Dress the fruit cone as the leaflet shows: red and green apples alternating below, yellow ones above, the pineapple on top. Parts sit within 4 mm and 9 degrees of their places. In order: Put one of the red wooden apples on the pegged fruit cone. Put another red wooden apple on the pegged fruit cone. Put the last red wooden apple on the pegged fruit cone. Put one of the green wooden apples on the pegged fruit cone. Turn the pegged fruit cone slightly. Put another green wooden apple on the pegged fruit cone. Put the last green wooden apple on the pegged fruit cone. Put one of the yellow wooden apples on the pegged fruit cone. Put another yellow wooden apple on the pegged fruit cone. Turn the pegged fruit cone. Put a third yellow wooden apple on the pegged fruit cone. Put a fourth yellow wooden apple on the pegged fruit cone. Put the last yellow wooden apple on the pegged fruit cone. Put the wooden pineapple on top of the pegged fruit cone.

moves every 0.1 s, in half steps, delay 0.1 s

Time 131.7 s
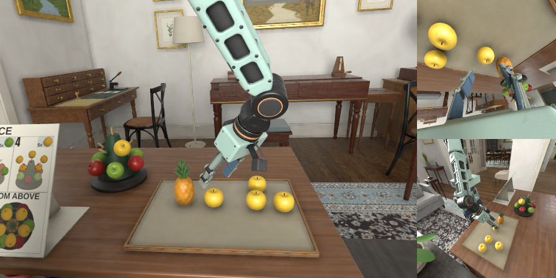C519 R498579401463581546422500437070e476457335

R491558496
R493554499
R493544504
R496532505
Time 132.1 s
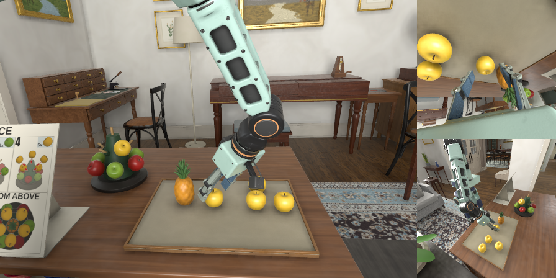C519 R497590400463581546423500437070e479463336

R499516503
hold
hold
R499498498500500500473
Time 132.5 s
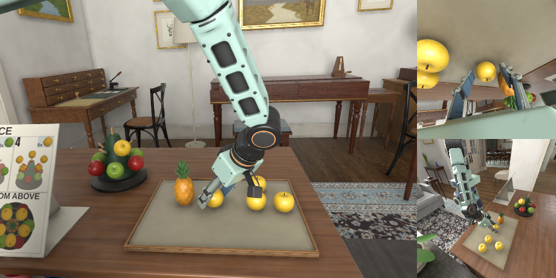C519 R496594401463581546422500437070e480467337

hold
R500500500
hold
hold
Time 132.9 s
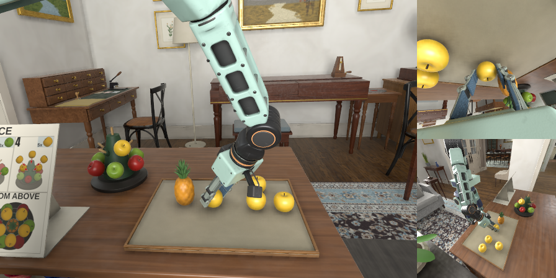C519 R496594401463581546422500437050e480466337

hold
R500502500500500500493
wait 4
R500478500499500498500
R499452498500502496500
R502426495499506482500
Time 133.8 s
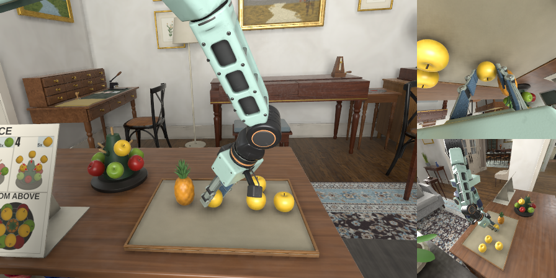C519 R496593400463581546422500437049e479465337

R506418490498510471500e448396476
R509414486498512467500
R509414484497512465500
R504412486497512465500
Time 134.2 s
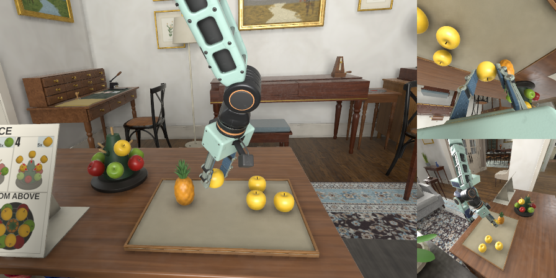C519 R498576399482586547420515442049e469445332

R494406489495512466500
R470408500495512466500
R449416514496510468500
R442440522497508474500
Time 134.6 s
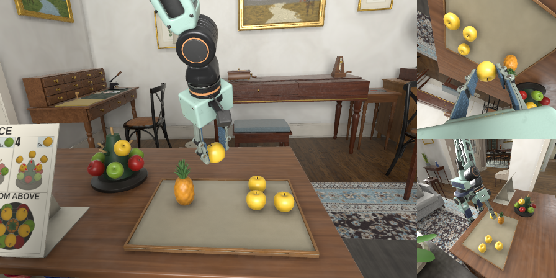C519 R496557396509589545421534449049e449426326

R445468525497504481500
R447482528497504486500
R444482528498504488500
R443484529498502488500
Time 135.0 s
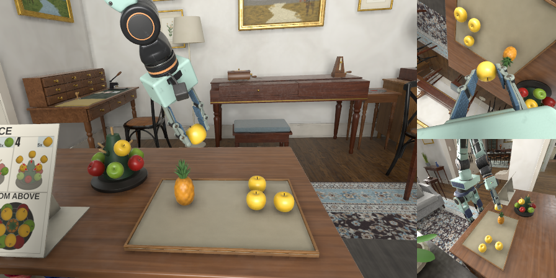C519 R484547401526587542425545451049e428420328

R443488529498502488500
R441492530498502488500
R435490531498500488500e393520521
R429486533496500488500e384528517
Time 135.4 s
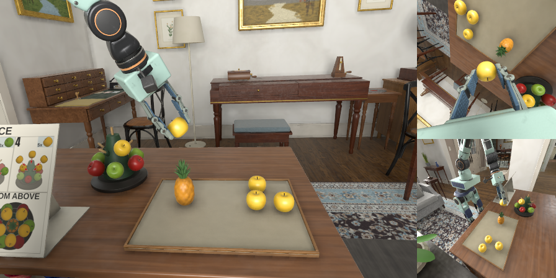C519 R473544407535585540429551452049e408421334

R426486535497500490500e377536512
R414484542497500490500e367548506
R402480546497498490500e368556499
R399480548497496490500e380560492
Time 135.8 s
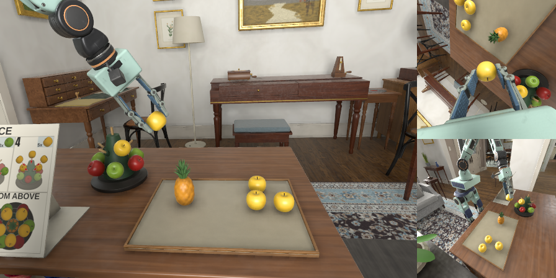C519 R457541415541583538433556451049e382428336

R400484550498496492500e401560490
R400492551497496495500e421558493
R400502551496496497500e436556498
R401514553499496498500e446558504
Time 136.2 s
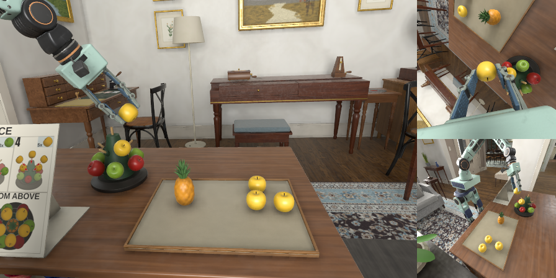C519 R436537426545581537438558448049e360441335

R404526554e455560509
R409538551500498500500e465560515
R414546551
R417552552
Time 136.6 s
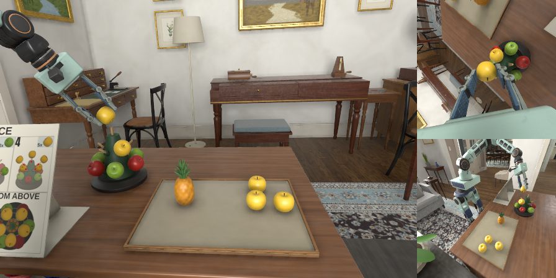C519 R416542438546581536439559446049e349455337

R421556552
R423560551
R432560546
R456550533501498502500
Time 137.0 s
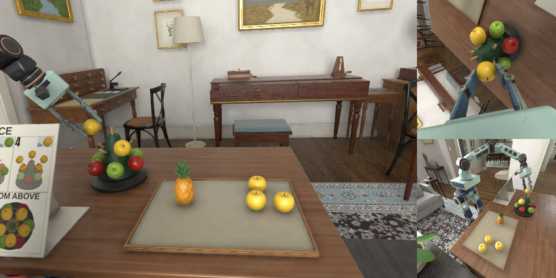C519 R399554449547581536439559446049e344472342

R483536518e507520517
R498518508
hold
hold
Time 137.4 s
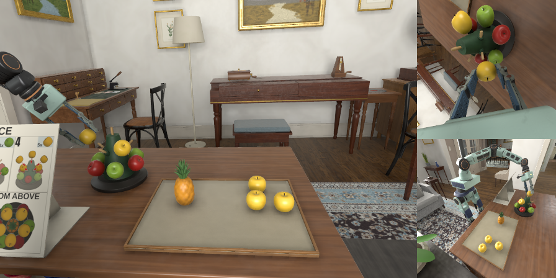C519 R393562454546581537440559446049e344479346

hold
R502500499
R505502497
R510502497
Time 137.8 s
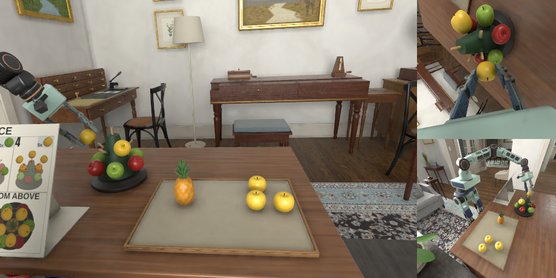C519 R393562454546581537440559446049e344478346

R512502496
R512502496
R510504497
R511506499
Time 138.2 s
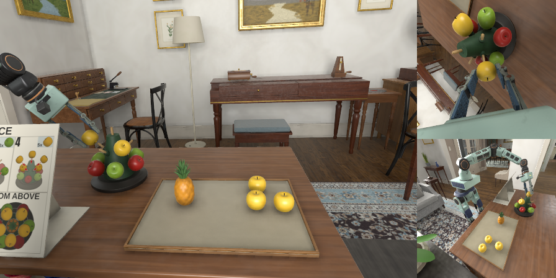C519 R395563453546581537440559446049e344478345

R511506499
R508508498
R508508498
R508508498
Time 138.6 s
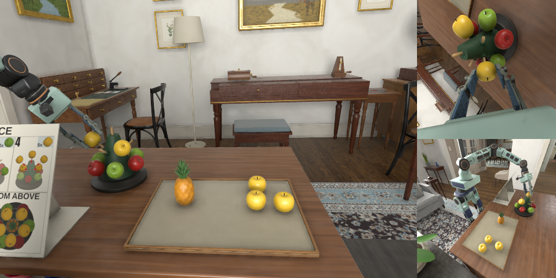C519 R397564453546581537440559446049e345478346

R509506500
R508508498
R508508498
R508508498
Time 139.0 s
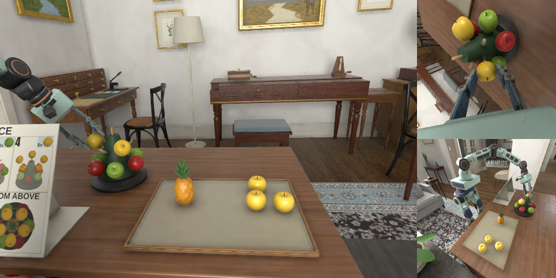C519 R399566452546581537440559446049e345478346

R508508498
R508508498
R508508498
R508508498
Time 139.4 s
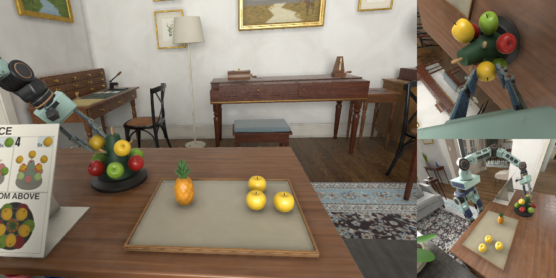C519 R401567452546581537440559446049e346479347

R506506499
hold
hold
R504502498500500500512
hold
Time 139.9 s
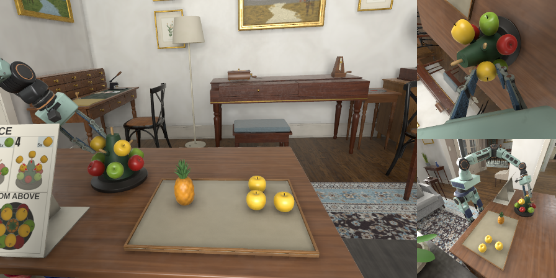C519 R402568452546581537440559446049e346479347

hold
hold
R494490497
R484472488
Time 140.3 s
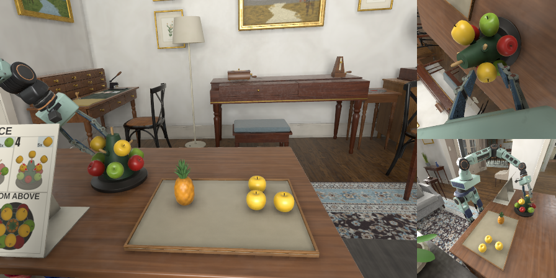C519 R402568452546581537440559446062e346479347

R480460484500496504500
R486460487501488515500
R501464493507482521500
R515462499514480522500
